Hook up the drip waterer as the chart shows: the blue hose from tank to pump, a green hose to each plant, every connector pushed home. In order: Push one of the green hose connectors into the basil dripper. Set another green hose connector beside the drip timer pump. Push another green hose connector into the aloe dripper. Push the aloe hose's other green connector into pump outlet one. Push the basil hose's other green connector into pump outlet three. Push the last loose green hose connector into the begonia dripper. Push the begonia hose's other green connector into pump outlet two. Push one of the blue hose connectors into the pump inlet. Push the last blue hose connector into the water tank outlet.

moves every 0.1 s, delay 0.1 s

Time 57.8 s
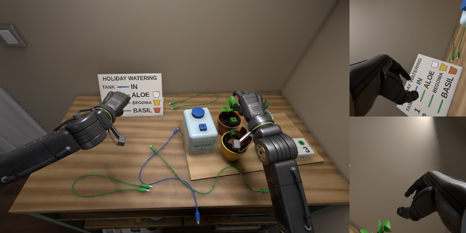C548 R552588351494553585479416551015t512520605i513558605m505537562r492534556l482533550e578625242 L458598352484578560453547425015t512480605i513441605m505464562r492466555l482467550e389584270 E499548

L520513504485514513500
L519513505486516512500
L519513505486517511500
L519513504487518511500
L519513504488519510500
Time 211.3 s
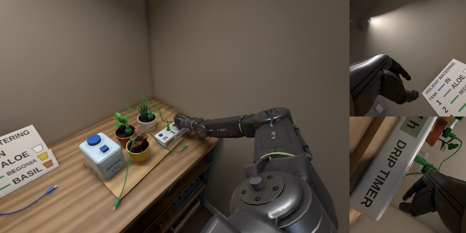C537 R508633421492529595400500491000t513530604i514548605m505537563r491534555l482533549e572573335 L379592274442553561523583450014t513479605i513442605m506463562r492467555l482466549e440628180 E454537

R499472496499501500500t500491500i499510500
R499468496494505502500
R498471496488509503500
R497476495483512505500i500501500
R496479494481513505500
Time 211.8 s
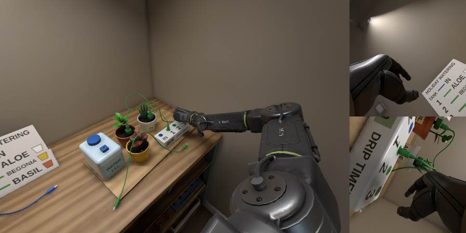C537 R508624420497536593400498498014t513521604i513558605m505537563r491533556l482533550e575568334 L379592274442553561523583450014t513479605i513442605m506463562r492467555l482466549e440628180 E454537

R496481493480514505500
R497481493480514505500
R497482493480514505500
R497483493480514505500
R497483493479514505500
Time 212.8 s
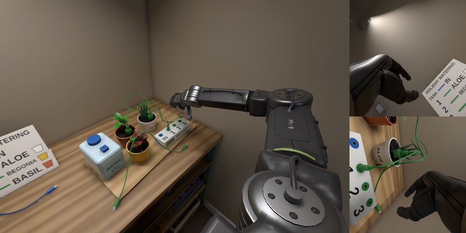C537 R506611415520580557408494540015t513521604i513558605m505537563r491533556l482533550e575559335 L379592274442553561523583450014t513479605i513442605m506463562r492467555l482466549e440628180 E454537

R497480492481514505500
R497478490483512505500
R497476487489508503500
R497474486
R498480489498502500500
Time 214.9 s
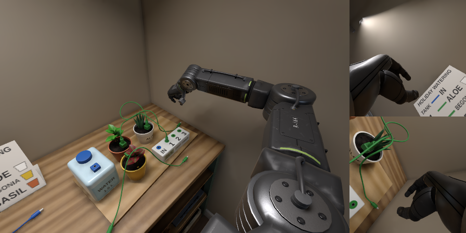C537 R505598409522592533417500556015t513521604i513558605m505537563r491533556l482533550e574556337 L379591273442553562523584450014t513479605i513442605m506463562r492467555l482466549e440628180 E454537

hold
hold
hold
hold
hold
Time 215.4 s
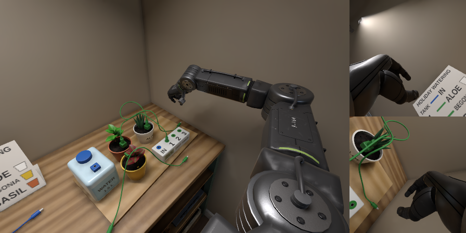C538 R505600409522592532417500556015t513521604i513558605m505537563r491533556l482533550e573556336 L379592274442553561523583450014t513479605i513442605m506463562r492467555l482466549e441628180 E454537

hold
hold
R500499512
R499501524
R499514531
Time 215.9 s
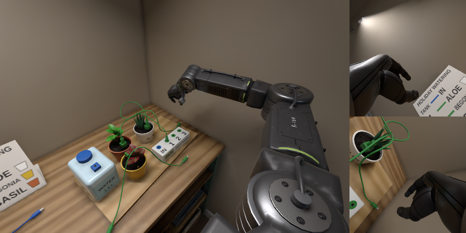C538 R505600410522592532417500556015t513521604i513558605m505537563r491533556l482533550e573556337 L379592274442553561523583450014t513479605i513442605m506463562r492467555l482466549e440628180 E454537

R499531532
R499548524
R500558515
R501560507
R501556503
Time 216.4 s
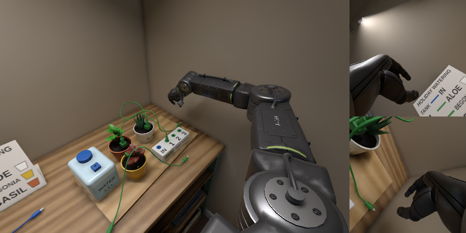C538 R504613421522592532417501556015t513521604i513558605m505537563r491533556l482533550e564559341 L379592274442553561523583450014t513479605i513442605m506463562r492467555l482466549e441628180 E454537

R500547501
R500538500
R500524499
hold
hold
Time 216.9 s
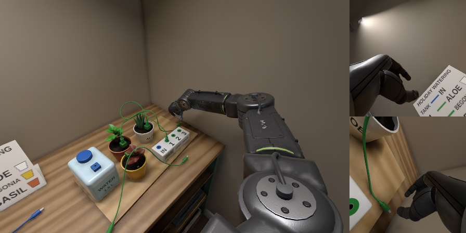C538 R504631423522592532417500556015t513521604i513558605m505537563r491533556l482533550e559566342 L379592274442553561523583450014t513479605i513442605m506463562r492467555l482466549e441628180 E454537

R500500498
hold
hold
R501509500501501500500
R502519502502502499500e490505502
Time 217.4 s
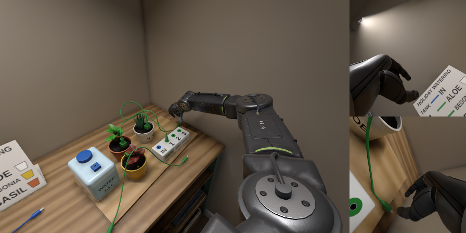C537 R504632423522592532417500556015t513521604i513558605m505537563r491533556l482533550e559566342 L379592274442553561523583450014t513479605i513442605m506463562r492467555l482466549e441628180 E454537

R503527503502503498500
R503528504503503498500
R503525503
R503520502
R503517501
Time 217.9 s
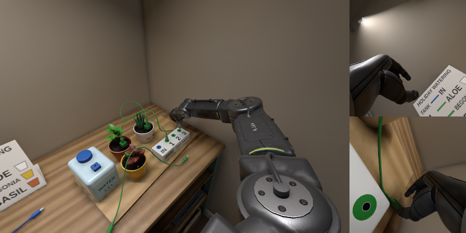C538 R506643425525591534419500559015t513521604i513558605m505537563r491533556l482533550e554569343 L379592274442553561523583450014t513479605i513442605m506463562r492467555l482466549e441628180 E454537

R502514501
R502511501
R501507500
hold
R500501499
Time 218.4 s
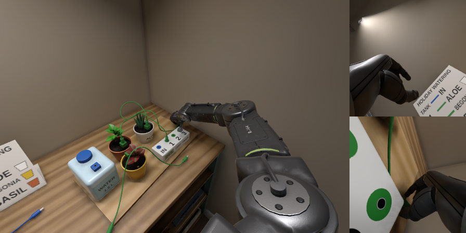C537 R506648426525590534419500559015t513521604i513558605m505537563r491533556l482533550e551573343 L379592274442553561523583450014t513479605i513442605m506463562r492467555l482466549e440628180 E454537

hold
Rt500503500i500498500
Rt500505500i500492500
hold
Rt500505500i500495500
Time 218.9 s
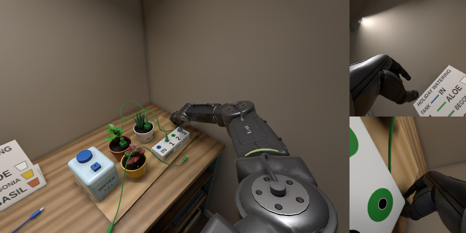C537 R506648426525590534419500559010t513523604i513555606m505537563r491533556l482533550e551573343 L379592274442553561523583450014t513479605i513442605m506463562r492467555l482466549e440628180 E454537

Rt500504500i501495500
Rt500504500
Rt500504499i501494499
Rt501513495i502485494m500500498r500500498l500500499
Rt502522491i504476489m500500497l500500498
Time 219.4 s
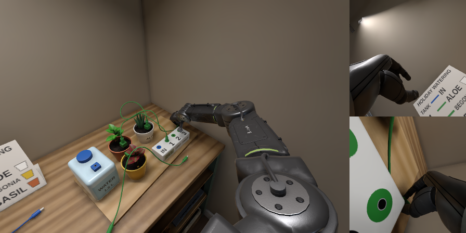C537 R506648426525590534419500559004t513528604i513551606m505537563r491533556l482533550e551573343 L379592274442553561523583450014t513479605i513442605m506463562r492467555l482466549e441628180 E454537

R500497498t502518493i504481491r500500497
R500493497t501511496i502488495m500500497l501500498
R499486497t501509497i501490496r500500498l501500498
R499479496t502511497m500500497r500500498
R498472496t502512496i502489496r500500498l500500498
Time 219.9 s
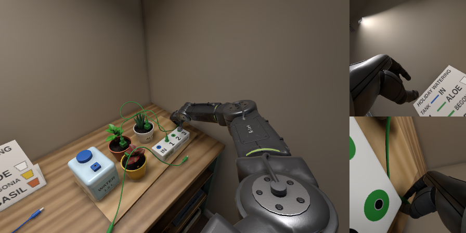C538 R506646425525590534419500559003t512528604i513549605m505537559r492533552l483533547e552572343 L379592274442553561523583450014t513479605i513442605m506463562r492467555l482466549e440628180 E454537

R498469495m500500497r500500498l500500498
R498475496t501513496r500500498
R499485497m500500498r500500498l500500498
Rm500500498r500501498
hold
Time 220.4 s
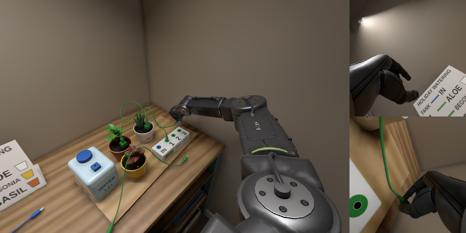C537 R506637425525590534419500559003t513528604i513549605m505537555r492533549l482533544e556568343 L379592274442553561523583450014t513479605i513442605m506463562r492467555l482466549e440628180 E454537

Rm500500498r500501499l500501499
hold
R500496497499502503500
R500491495497504507500
R500486494496507512500r500501499l500501500
R500484494494510517500
R501485494493511520500
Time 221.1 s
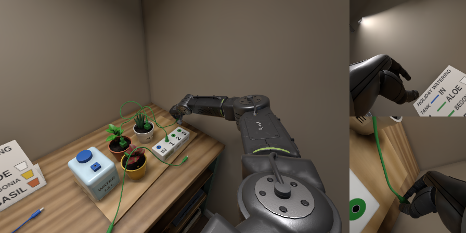C538 R505635424521593531421497562003t513528604i513549605m505537553r492534548l482535543e558567342 L379592274442553561523583450014t513479605i513442605m506463562r492467555l482466549e440628180 E454537

R501486494493512521500
R502486494493512521500
R501486494493512521500
R502487493492512521500
R501487493492512521500
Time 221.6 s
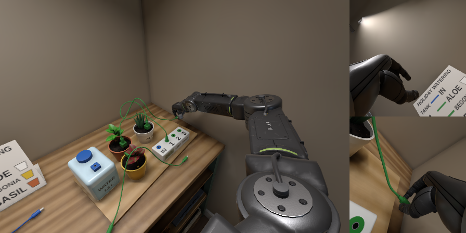C537 R505630422498598520436483575003t513528604i513549605m505537553r492535547l482535543e564566340 L379592274442553561523583450014t513479605i513442605m506463562r492467555l482466549e440628180 E454537

R502487493493512521500
R502487493493512521500
R502487492493512522500
R502487492492512522500
R502488491492512521500
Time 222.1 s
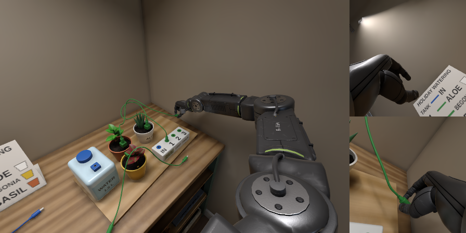C537 R505625419472595513455475586003t513528604i513549605m505537553r492535547l482535543e570564337 L379592274442553561523583450014t513479605i513442605m506463562r492467555l482466549e440628180 E454537

R503488491493513521500
R503489490493512521500
R503490489493512521500
R503491489493512521500
R504492489493511519500
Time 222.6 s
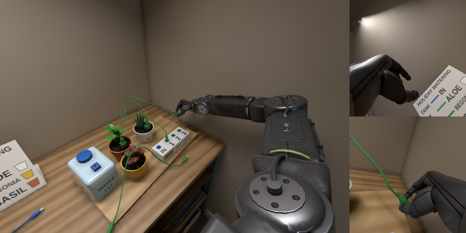C537 R505621416447584510479475595003t513528604i513549605m505537553r492535547l482535543e576563335 L379592274442553561523583450014t513479605i513442605m506463562r492467555l482466549e440628180 E454537

R503494488493510518500
R503495489494509517500 Le500499500
R503496489495509515500
R504496490496509515500 Le502495499
R504499488496510515500t503513495r500501499
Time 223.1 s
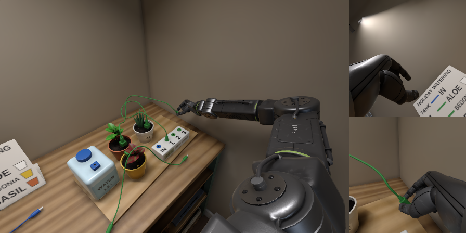C537 R506617413430571511497482598003t513528604i513549605m505537553r492535547l482535543e580562331 L379591274442553561523583450014t513479605i513442605m506463562r492467555l482466549e439628181 E454537

R506499488496511518500
R510502487494512520500t503514495i502488496e516532479
R513501488494513521500t502517494i503485494e517538474
R513504489494512520500t501519492i503482492
R510508490494511518500t502521491i503478490
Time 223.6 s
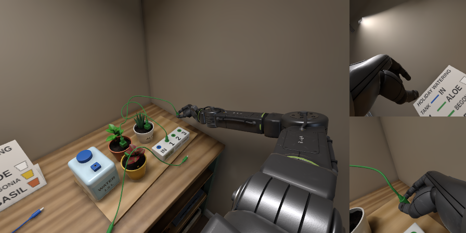C537 R507618409418554517514491599003t514529604i514550605m505537553r492536547l482535543e585571325 L379592274442553561523583450014t513479605i513442605m506463562r492467555l482466549e440628180 E454537

R506510492495509514500t502519492i502480491
R503507495497506509500t502511497i501488496m500501499
hold
hold
Rt501510496i502489496
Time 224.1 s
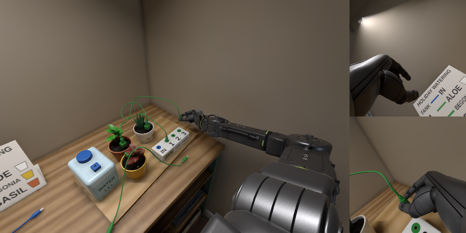C537 R509621407411540523526500597003t514529604i513550605m505538552r492536547l482535543e587583318 L379592274442553561523583450014t513479605i513442605m506463562r492467555l482466549e440628180 E454537

Ri501490496
R499501498t500509497i501491497
R496508493t500510497i501490497
R493517488t501511496i502488496
R493521488t501512496
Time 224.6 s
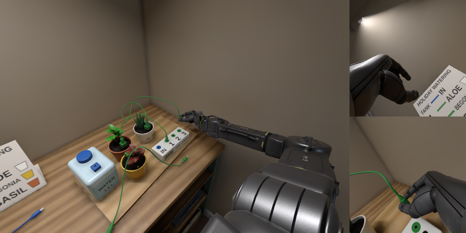C537 R509622406411540524526500597003t513529604i513550605m505538552r492536547l482535543e587585318 L379592274442553561523583450014t513479605i513442605m506463562r492467555l482466549e440628180 E454537

R495521492i502487495
R498516496
R499512498
hold
hold
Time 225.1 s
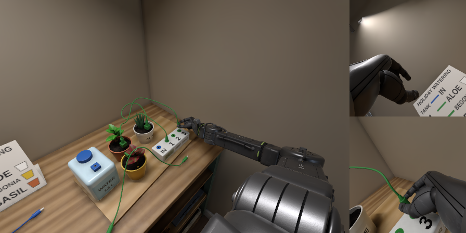C537 R507629404411540524526500597003t513529604i513550605m505538552r492536547l482535543e585592315 L379592274442553561523583450014t513479605i513442605m506463562r492467555l482466549e440628180 E454537

hold
hold
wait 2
R501502498
R501504497
R501505497
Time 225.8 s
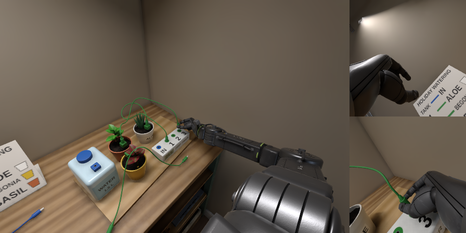C537 R507630404411540524526500597003t513529604i513550605m505538552r492536547l482535543e585593315 L379592274442553561523583450014t513479605i513442605m506463562r492467555l482466549e440628180 E454537

R500505498
R500504499
R500504499
R501502498
R503501497
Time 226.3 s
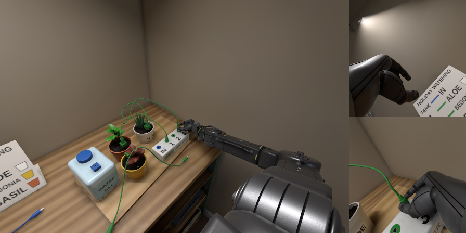C537 R507633404411540524526500597003t514529604i513550605m505538552r492536547l482535543e584595314 L379592274442553561523583450014t513479605i513442605m506463562r492467555l482466549e440628180 E454537

R504500497t500515495i503484494
R504500497t500518493i503482492
Rt501521492i504479491
Rt501523490i504476489
Rt502526488i505474487
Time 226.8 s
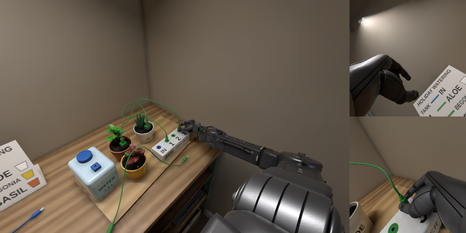C537 R508633403411540524526500597003t514529604i513550605m505538552r492536547l482535543e584595314 L379592274442553561523583450014t513479605i513442605m506463562r492467555l482466549e440628181 E454537

Rt502526487i506473485
hold
hold
hold
R501502498502500499500
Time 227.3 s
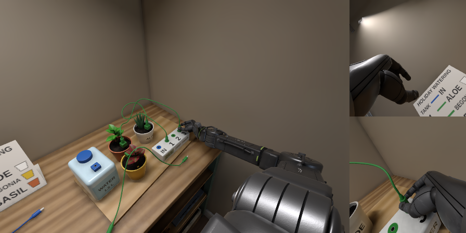C537 R508633403411540524526500597002t514530604i513550605m505538552r492536547l482535543e584595313 L379592274442553561523583450014t513479605i513442605m506463562r492467555l482466549e440628181 E454537

R501503497504500499500
R500504497504500499500
R500505498503500499500
hold
hold
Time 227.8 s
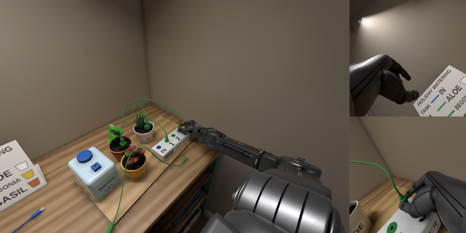C537 R508633403412539525526496597002t514530603i513550605m505538552r492536547l482535543e583598312 L379592274442553561523583450014t513479605i513442605m506463562r492467555l482466549e440628181 E454537

hold
R501504498502500499500
R501505498503500499500
R501506498503500499500t500525488
R501506499
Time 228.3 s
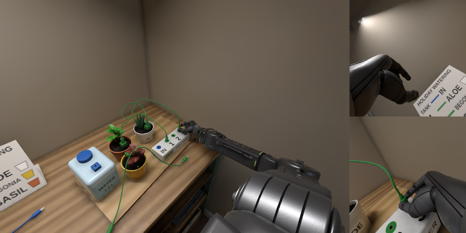C537 R508634403412540526525493596002t514530603i513550605m505538552r492536546l482535543e583600311 L379592274442553561523583450014t513479605i513442605m506463562r492467555l482466549e440628181 E454537

R501506499501500500500
hold
hold
hold
R500507500
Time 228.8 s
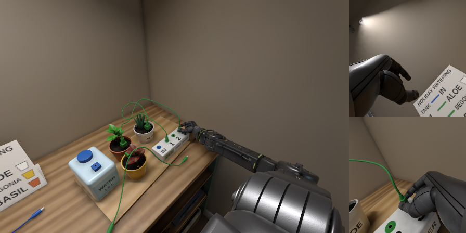C537 R508634403412540527525491596002t514530603i513550605m505538552r492536546l482535543e582601311 L379592274442553562523583450014t513479605i513442605m506463562r492467555l482466549e440628181 E454537

R500508500
R500509500
Rt502526488
hold
hold
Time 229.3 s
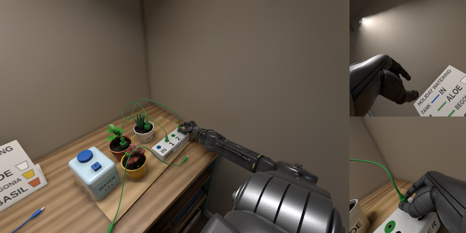C537 R508634404412540527525491596002t515530604i513550605m505538552r492536546l482535542e582601311 L379592274442553562523583450014t513479605i513442605m506463562r492467555l482466549e440628182 E454537

R500509501
R499510501
hold
R499510500
hold
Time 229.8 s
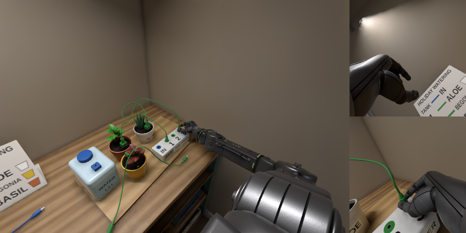C537 R508635404412540527525490596002t516530604i513550605m505538552r492536546l482535542e581602311 L379592274442553562523584450014t513479605i513442605m506463562r492467555l482466549e440628182 E454537

hold
R500511500
R500512500
hold
hold
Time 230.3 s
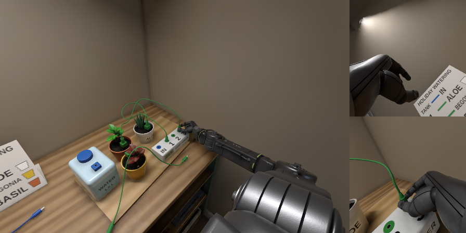C537 R508635404413540527525490596001t517531604i513550605m505538552r492536546l483536542e581602312 L379592274442553562523584450014t513479605i513442605m506463562r492467555l482466549e440628182 E454537

R499512500
hold
hold
R499513499
R499514498
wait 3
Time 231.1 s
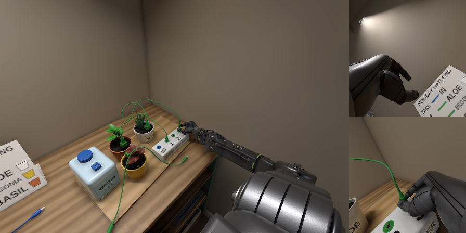C537 R508635404413541527525490596001t518531603i513551605m505538552r492536546l483536542e581602312 L379592274442553562523584450014t513479605i513442605m506463562r492467555l482466549e440628182 E454537

R499515498498501503500
R499517498
R499517498498501504500
hold
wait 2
R498515498495501504500t498523489i506472486
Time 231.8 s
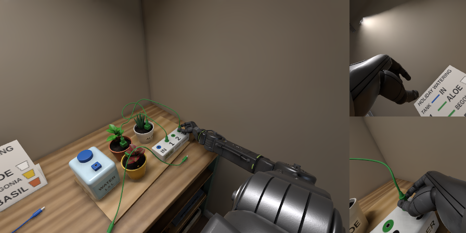C537 R508635404412540527525490596000t518532603i513551605m505538552r493536546l483536542e581602312 L379592274442553562523584450014t513479605i513442605m506463562r492467555l482466549e440628182 E454537

R499514498493501504500t498521490i505474488
R499514498491501505500t498519491i505475489
R500513497491501505500t498514494i504481493
Rt499505498i501493498l500500501
R499513497495501504500t500500499i498500500l500500501
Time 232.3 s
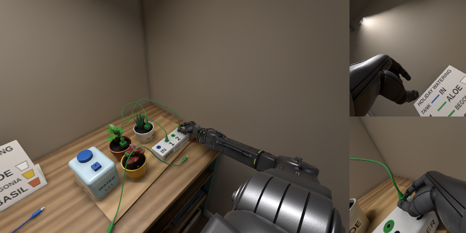C537 R508635404412541524525497597002t519530604i519551606m505538552r493536546l483536542e583598314 L379592274442553562523584450014t513479605i513442605m506463562r492467555l482466549e440628182 E454537

Rt500501500i493502500l499500500
Rt499499500i497502499l499500500
Rt499499500i499502499
R499512496t499497500i499504499r499500500
Ri499503500r500500501l499499501
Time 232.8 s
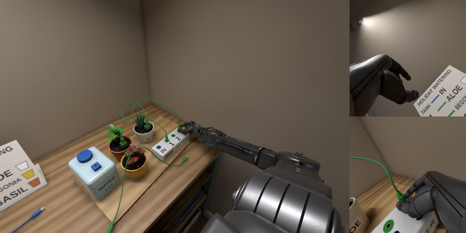C537 R509636404412542522524499597006t519528604i513554605m505538552r493536546l484537541e583595315 L379592274442553562523583450014t513479605i513442605m506463562r492467555l482466549e440628181 E454537

Ri500501500r501500501l498499501
R499508496
R499506496r501500501l497498502
R499505496l496498502
hold
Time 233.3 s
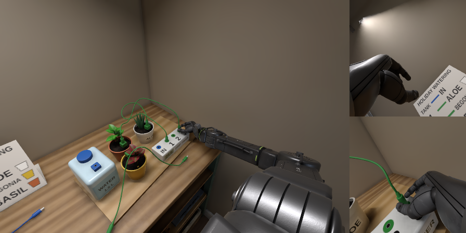C537 R509635403412542522524500597009t518526604i513556605m505538552r495536546l484536541e584595315 L379592274442553561523583450014t513479605i513442605m506463562r492467555l482466549e440628181 E454537

Rr501500500
Rl496499501
Rr502500499
hold
R498507497l497500501
R498507498r502500499
R497507499
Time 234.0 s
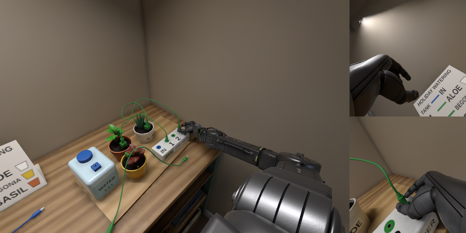C537 R508635403412541523525500597009t518526604i513556605m505538552r496536547l480535542e584596314 L379592274442553562523583450014t513479605i513442605m506463562r492467555l482466549e440628181 E454537

hold
R497507499r502500499l498501501
Rr503500500
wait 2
R496505499r504500500
R495504500t494500501i500498500m500498510r502498509l496497509
Rt494502501i500496500r503499508l495497509
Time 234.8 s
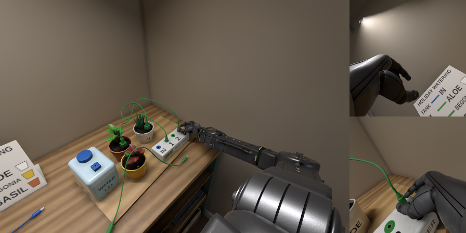C537 R508635404412541523525500597009t518526604i513556605m505538552r497535547l480536542e583595315 L379592274442553562523583450014t513479605i513442605m506463562r492467555l482466549e440628181 E454537

Ri500496500r503500507l495498508
Rt498504500i500496500
Rt500501500i500498500
Rt501508498i501492498r503501500l497501502
Rt502518493i503483493m500500498r502500499l499502501
Rt503527487i505474487m500500497r501499498l500502499
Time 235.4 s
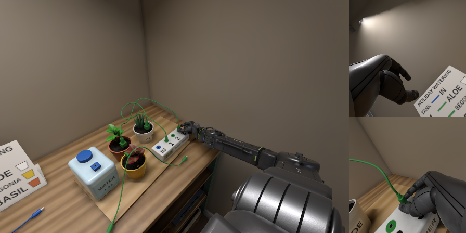C537 R508635404412541524526501596003t513529604i513552605m505536562r496533555l477532547e583596315 L378592274442553562523584450014t513479605i513442605m506463562r492467555l482466549e440628182 E454537

Rt503525488r500499497l501502498
Rt503526487i505474487m500500497r499499497l502502498
Rt503526487m500500497r498499497
Rr498499497l501501500
Rt502525488i505475488m500500497
